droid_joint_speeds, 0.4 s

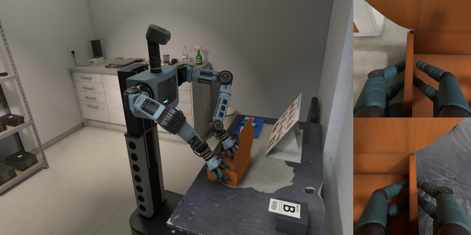R joints 88 24 -138 106 -160 62 34, 500 -131 35, 68 -4 -73, -3 -100 3, 4, tips 18 -10 129, 19 10 129, -19 10 129, -19 -10 128. L joints 85 21 -133 102 -156 60 30, 500 95 30, 65 1 -76, 0 -100 -1, 13, tips 18 15 129, 19 -15 129, -19 -15 129, -19 9 127. Torso joints 720. Base. Camera 829 -1134 856, -47 78 -41, 87 48 -7

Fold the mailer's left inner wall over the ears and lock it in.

[0.00, 0.00, 0.00, 0.00, 0.00, 0.00, 0.00, 1.00, 0.000, 0.000, 0.000, 0.000, 0.000, 0.000, 0.000, 0.000, 0.000, 0.000, 0.000, 0.000, 0.00, 0.00, 0.00, 0.00, 0.00, 0.00, 0.00, 0.87, 0.000, 0.005, 0.000, 0.000, -0.005, 0.001, 0.000, -0.004, 0.000, 0.000, 0.005, 0.000, 0.000, 0.000, 0.000, 0.000]
